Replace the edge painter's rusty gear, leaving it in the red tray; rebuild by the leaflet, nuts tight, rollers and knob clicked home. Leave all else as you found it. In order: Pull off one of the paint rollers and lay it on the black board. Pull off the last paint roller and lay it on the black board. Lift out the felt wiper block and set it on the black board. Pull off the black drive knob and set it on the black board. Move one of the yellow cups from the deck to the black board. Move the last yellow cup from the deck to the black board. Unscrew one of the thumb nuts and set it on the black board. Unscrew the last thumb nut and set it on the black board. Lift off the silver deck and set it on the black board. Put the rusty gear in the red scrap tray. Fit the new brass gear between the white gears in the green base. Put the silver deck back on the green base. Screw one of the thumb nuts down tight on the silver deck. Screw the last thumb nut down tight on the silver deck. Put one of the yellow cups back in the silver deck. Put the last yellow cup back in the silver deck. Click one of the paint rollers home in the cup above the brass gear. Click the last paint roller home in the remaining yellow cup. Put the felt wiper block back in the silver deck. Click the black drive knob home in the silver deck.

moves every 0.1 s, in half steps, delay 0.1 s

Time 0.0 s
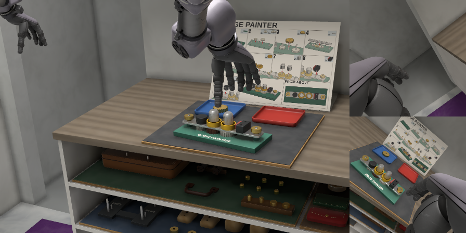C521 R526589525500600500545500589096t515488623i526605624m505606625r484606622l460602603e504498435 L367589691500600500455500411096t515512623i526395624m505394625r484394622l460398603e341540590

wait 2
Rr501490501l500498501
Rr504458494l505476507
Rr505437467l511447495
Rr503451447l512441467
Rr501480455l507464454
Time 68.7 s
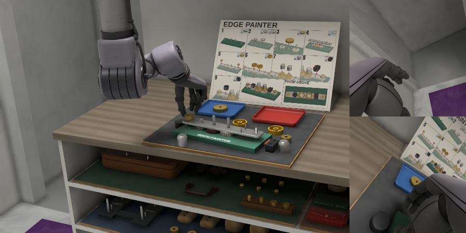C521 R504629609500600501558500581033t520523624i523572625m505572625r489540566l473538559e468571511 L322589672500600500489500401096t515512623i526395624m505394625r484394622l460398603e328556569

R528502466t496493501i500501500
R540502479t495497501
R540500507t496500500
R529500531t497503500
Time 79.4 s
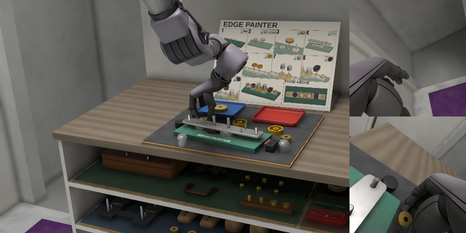C521 R515639619500600500419500558022t515526624i522564626m505562626r488543556l472540551e502560542 L322589672500600500489500401096t515512623i526395624m505394625r484394622l460398603e328556569

R499488497t500499500i500501500m500501500
R500478500t500496500i500505500m500505500
R502470501500504500500t500498500i500503500m500504500r500499503l500499502
R505456493500526500500t500496500i500505500m500507500r500499505l500499504
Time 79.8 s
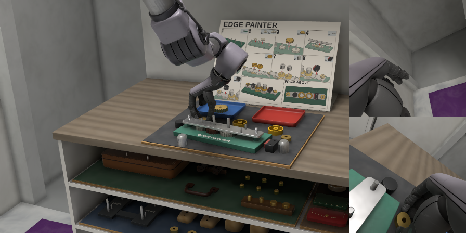C521 R514637619500600500419500558026t515524624i522566626m505564626r488543556l472540551e503560540 L322589672500600500489500401096t515512623i526395624m505394625r484394622l460398603e328556569

R509446478500552500500t500494500i501506500m500508500r500498506l500499504
R519442452500578500500t500491501i501509500m500510500r500499505l500499504
R527444431500594500500t500492501i501509500m500509500r500499505l500499504
R531456415500602500500t500496500l500499503
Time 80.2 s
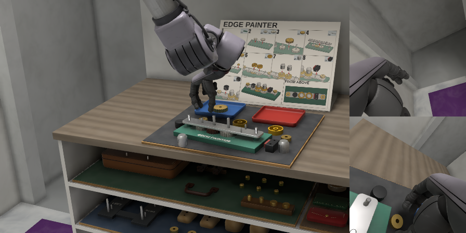C521 R517625613501600499449501586045t515516625i523576626m505576626r489540563l473539557e507562514 L322589672500600500489500401096t515512623i526395624m505394625r484394622l460398603e328556569

R532468407502604501500l500499502
R531484414502602501500
R530494424502602501500
R522504442503588499500
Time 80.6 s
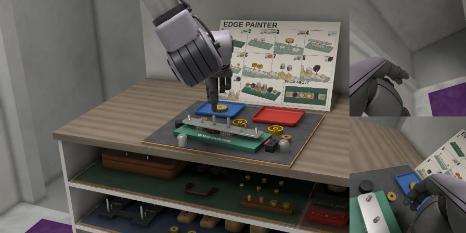C521 R523620597500600499510501599051t515514624i523580626m505580626r489540566l473538559e506559494 L322589672500600500489500401096t515512623i526395624m505394625r484394622l460398603e328556569

R516510459501568498500
R509510478499540497500
R505506491499518497500
R501502498
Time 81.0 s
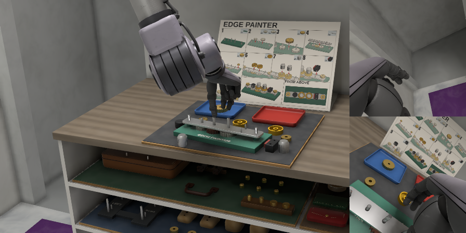C521 R526621587500600500557500582051t515514624i523580626m505580626r489540566l473537559e497561487 L322589672500600500489500401096t515512623i526395624m505394625r484394622l460398603e328556569

R500500500500500500500
hold
Rt500501500i500499500m500499500
R500508500t500503500
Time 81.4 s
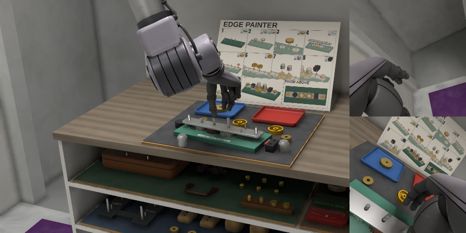C521 R526621587500600500558500581051t515514624i523580626m505580626r489540566l473537559e497561487 L322589672500600500489500401096t515512623i526395624m505394625r484394622l460398603e328556569

R498520499t500511499i500495499m500495499r500500499l500500499
R498536499t500502500i500498500m500498500r500500501l500500501
R498548499r500500501l500500501
R498546499m500501500
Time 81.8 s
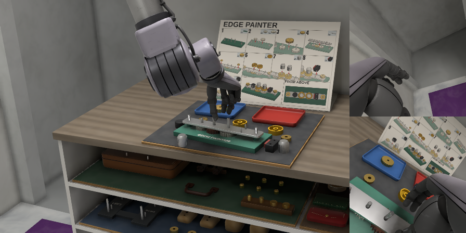C521 R526626587500600500558500582042t515519624i523577625m505577625r489540566l473537559e494563489 L322589672500600500489500401096t515512623i526395624m505394625r484394622l460398603e328556569

R498536499t500499500i500499500m500499500
R500522500t500504500i500495500m500495500
R502512501t500505500
R502504501i499495500m500495500
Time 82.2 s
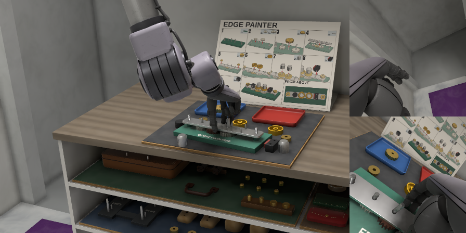C521 R526632587500600500558500582042t515518624i523576626m505575625r489540566l473537560e492564490 L322589672500600500489500401096t515512623i526395624m505394625r484394622l460398603e328556569

Rt500504500i499494500m500495500
Rt500499500i499494500m500499500
Rt500507499i500497499m500497499r500500499l500500499
Rt501518496i499492498m500492497r500500497l500500497
Rt502529491i499487496m500487495
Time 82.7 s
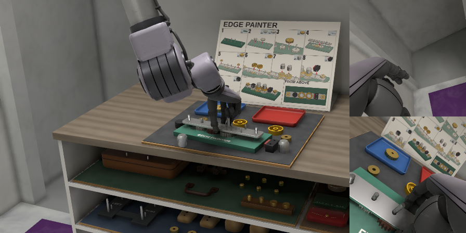C521 R526633587500600500558500582034t515521624i523571626m505571625r489540566l473537559e492564491 L322589672500600500489500401096t515512623i526395624m505394625r484394622l460398603e328556569

Ri499486496m500487495r500500497l500500497
R500500500t503528491i499485496m500485495r500500497l500500498
Rr500500497l500500498
Rr500500497l500500498
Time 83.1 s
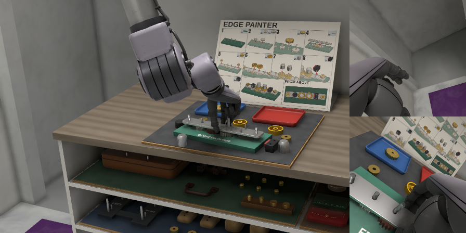C521 R526633587500600500558500582032t515523624i523570625m505570625r489540562l473538556e492564491 L322589672500600500489500401096t515512623i526395624m505394625r484394622l460398603e328556569

R500498500i499485496r500501497l500500498
R500494500
R500484500r500501498l500501498
R500472500
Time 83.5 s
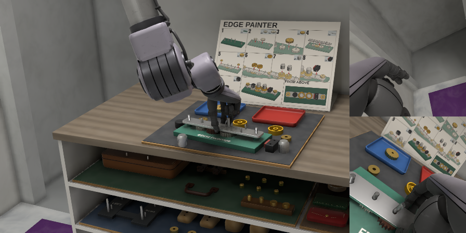C521 R526632587500600500558500582032t515523624i523570625m505571625r488541558l473538553e492564490 L322589672500600500489500401096t515512623i526395624m505394625r484394622l460398603e328556569

R500458500r500501498
R502448501
R518454509r500501499l500501499
R543470521
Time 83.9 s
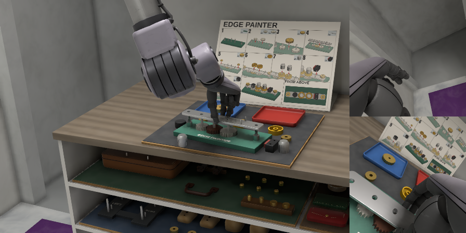C521 R526624587500600500558500581032t515523624i523570625m505570625r488542556l473538552e497561488 L322589672500600500489500401096t515512623i526395624m505394625r484394622l460398603e328556569

R565488532
R576500536
R579514535
R574524535
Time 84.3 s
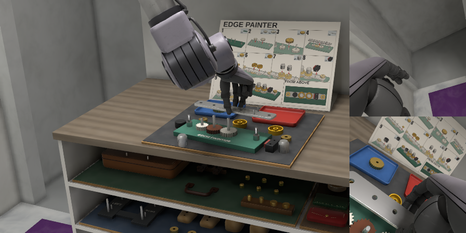C521 R538622593500600500558500582032t515523624i523570625m505570625r488543556l472539551e506559494 L322589672500600500489500401096t515512623i526395624m505394625r484394622l460398603e328556569

R567536532
R554544525
R535546516
R516544508
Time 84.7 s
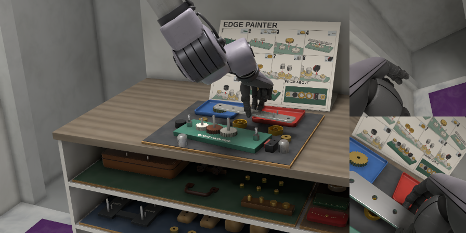C521 R553630599500600500558500582032t515523624i523570625m505570625r488543556l472539551e510560507 L322589672500600500489500401096t515512623i526395624m505394625r484394622l460398603e328556569

R505534504
R500526500
R500516500
R500510500
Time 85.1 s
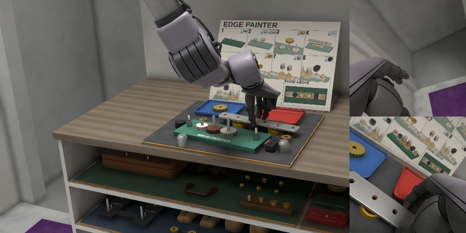C521 R554637600500600500558500582032t515523624i523570625m505570625r488543556l472539551e507562511 L322589672500600500489500401096t515512623i526395624m505394625r484394622l460398603e328556569

hold
R500502500
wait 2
Rt503519496i499490498m500490497l500501500
R500504500t501504499i500498499m500498499l500501500
Rt500499500i500501500m500501500l500499500
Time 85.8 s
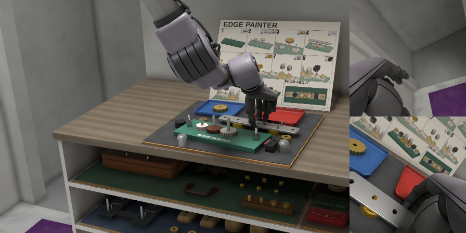C521 R554637600500600500558500582032t515523624i523570625m505570625r488543556l472540551e507562511 L322589672500600500489500401096t515512623i526395624m505394625r484394622l460398603e328556569

Rl500499500
R498498499i500501500m500501500
R500490500t500500499i500501500m500501500
R500480500t500497500i500504500m500503500
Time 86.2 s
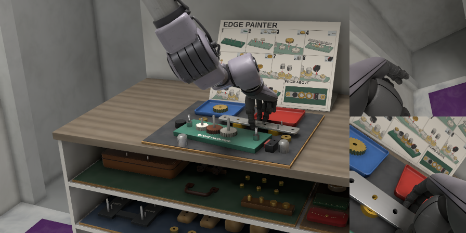C521 R554638600500600500558500582036t515521624i523572625m505572625r488543556l472539551e507562511 L322589672500600500489500401096t515512623i526395624m505394625r484394622l460398603e328556569

R500472500i500503500r500499502l500500501
R493460497t500495500i500505500m500505500r500498504l500499504
R479448492t500493500i501507500m500507500r500498506l500499505
R454442486t500493500i501507500m500507500r500499506l500499505
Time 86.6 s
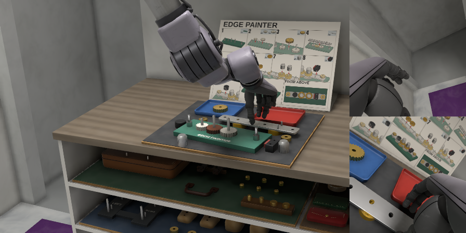C521 R553631600500600500558500582045t515517624i523577625m505577625r488541559l473538554e510560506 L322589672500600500489500401096t515512623i526395624m505394625r484394622l460398603e328556569

R427444478r500500505l500499504
R406460472
R396474468r500500502l500500502
R406490472
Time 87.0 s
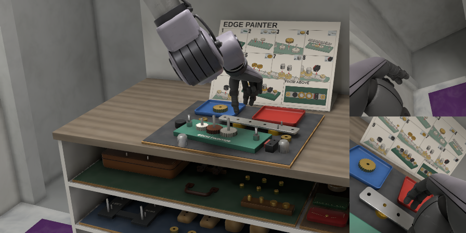C521 R538621595501600500558499581057t515511624i524583625m505583625r489541565l473537559e504560495 L322589672500600500489500401096t515512623i526395624m505394625r484394622l460398603e328556569

R419498477
R442506484
R465510491
R482508495
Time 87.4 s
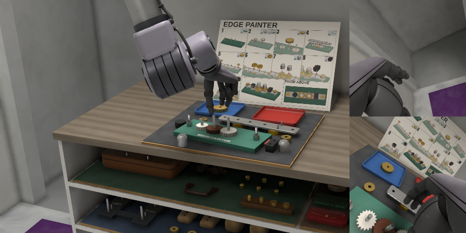C521 R523620591500600500558499581057t515511624i524583625m505583625r489540566l473538560e492564491 L322589672500600500489500401096t515512623i526395624m505394625r484394622l460398603e328556569

hold
R500500500
hold
R500502500
R498510499
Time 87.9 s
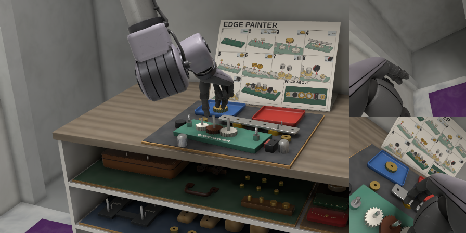C521 R522621591500600500558500582057t515511624i524583625m505583625r489540566l473538560e491564491 L322589672500600500489500401096t515512623i526395624m505394625r484394622l460398603e328556569

R499520497
R499530497
R501538498
R500542500
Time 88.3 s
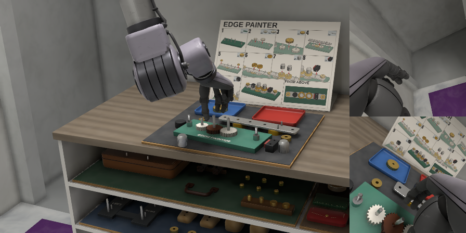C521 R521626590500600500558500582057t515511624i524583625m505583625r489540566l473538560e489565492 L322589672500600500489500401096t515512623i526395624m505394625r484394622l460398603e328556569

R497542501
R497536501
R500526500t500502500i500498500m500498500
R501516498t500506500i500495500m500495500
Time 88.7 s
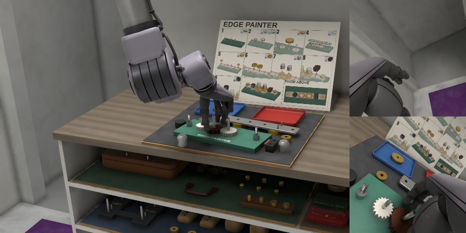C521 R521633590500600500558500582057t515511624i524583625m505583625r489540566l473538560e487566493 L322589672500600500489500401096t515512623i526395624m505394625r484394622l460398603e328556569

R500508500m500495500
R500504500t500505500i500495500m500495500
Rt500504500i500495500m500495500
Rt500504500i500495500m500495500
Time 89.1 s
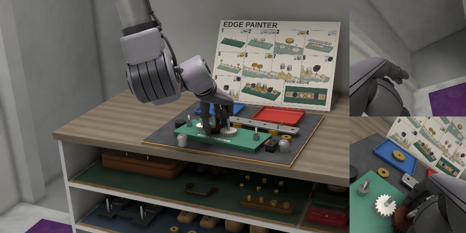C521 R521635590500600500558500582046t515516624i523578625m505577625r489540566l473538560e486566494 L322589672500600500489500401096t515512623i526395624m505394625r484394622l460398603e328556569

R500500500t500499500i500498500m500499500
R502500501t501507499i500497499m500496498l500500499
Rt501515498i499493499m500493498r500500497l500500497
Rt502522495i499490498m500490497
